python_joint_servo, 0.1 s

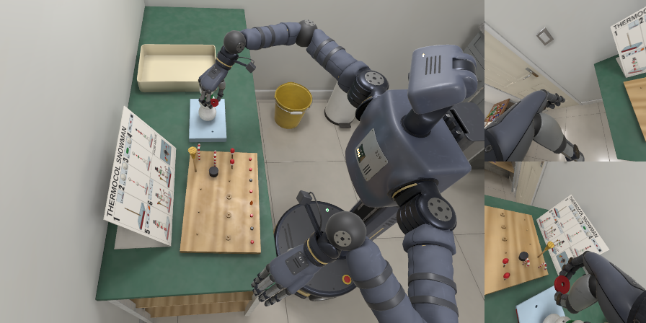R joints 91 67 -81 94 98 -63 -11, 572 -326 255, 0 0 -100, 80 60 0, 30, tips 15 23 124, 24 67 126, 7 68 125, -10 43 56, -22 41 51. L joints 96 69 -65 124 73 -104 70, 462 316 349, 0 0 -100, -92 -38 0, 96, tips 15 12 123, 21 -106 124, 4 -106 125, -13 -107 122, -28 -104 102. Torso joints 692. Base. Camera 619 469 1090, -12 -53 -84, -99 11 7
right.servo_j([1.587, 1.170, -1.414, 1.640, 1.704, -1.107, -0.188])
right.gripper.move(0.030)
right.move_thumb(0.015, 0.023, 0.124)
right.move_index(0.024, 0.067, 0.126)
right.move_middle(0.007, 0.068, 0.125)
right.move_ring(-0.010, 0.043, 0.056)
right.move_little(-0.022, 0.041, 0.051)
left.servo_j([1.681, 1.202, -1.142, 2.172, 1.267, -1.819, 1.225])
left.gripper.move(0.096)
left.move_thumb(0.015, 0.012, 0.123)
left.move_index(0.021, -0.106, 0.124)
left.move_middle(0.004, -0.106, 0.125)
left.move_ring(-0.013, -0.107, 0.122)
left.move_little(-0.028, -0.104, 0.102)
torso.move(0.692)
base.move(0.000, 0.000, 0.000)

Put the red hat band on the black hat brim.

right.servo_j([1.598, 1.183, -1.370, 1.497, 1.782, -1.188, -0.354])
right.gripper.move(0.015)
right.move_thumb(0.016, 0.032, 0.123)
right.move_index(0.023, 0.061, 0.124)
right.move_middle(0.007, 0.064, 0.124)
right.move_little(-0.021, 0.041, 0.051)
